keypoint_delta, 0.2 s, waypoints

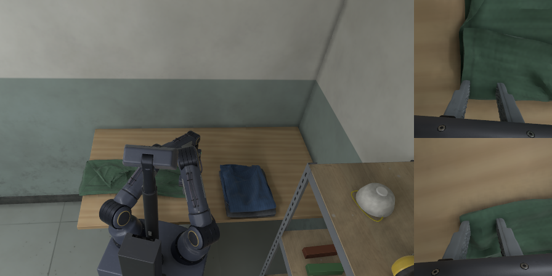R 20 1572 1170, 0 100 0, -100 0 7, 36. L 25 1569 1376, 0 100 0, -100 0 8, 36. Base. Camera 1603, 6 70 72, 100 -8 0

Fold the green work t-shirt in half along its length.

R501507500498499501498499502 L500510501502500502502499501
